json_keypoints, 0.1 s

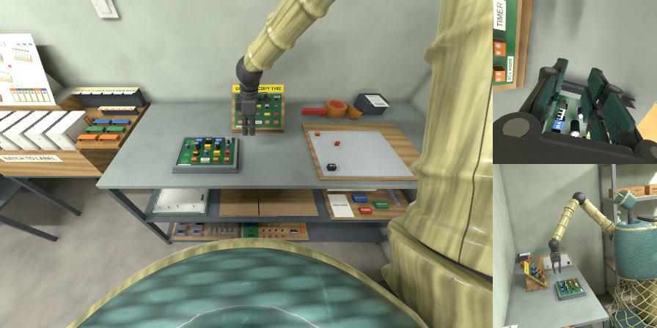R 711 -59 102, 0 0 -100, -100 7 0, 30. Base. Camera 128 -6 554, 65 -5 -76, -7 -100 0
{"arm": {"points": [711.0, -59.0, 221.6, 735.9, -61.0, 101.5, 685.7, -57.3, 101.6]}, "base": [0.0, 0.0, 0.000]}

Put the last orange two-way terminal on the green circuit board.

{"arm": {"points": [716.6, -110.0, 221.9, 741.2, -112.8, 101.8, 691.0, -109.1, 102.0]}, "base": [0.0, 0.1, 0.000]}
